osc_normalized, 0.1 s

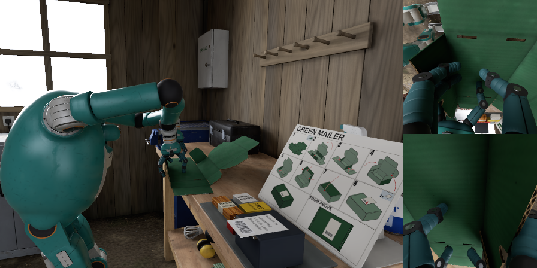R 423 -16 12, 12 10 -99, -99 11 -11, 75, tips 0 -48 145, 12 45 146, -12 44 146. L 451 68 49, -4 -34 -94, 99 -11 0, 30, tips 0 25 146, 12 -22 146, -12 -21 146. Base. Camera 187 -1156 375, 31 94 -16, 95 -31 1

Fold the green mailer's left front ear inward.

[0.000, 0.000, 0.000, 0.000, 0.000, 0.000, 0.05, 0.000, 0.000, 0.000, 0.000, 0.000, 0.000, 0.000, 0.000, 0.000, 0.048, 0.022, 0.077, -0.015, 0.001, -0.001, 0.49, 0.000, 0.000, 0.000, 0.000, 0.000, 0.000, 0.000, 0.000, 0.000, 0.000, 0.000, 0.000]
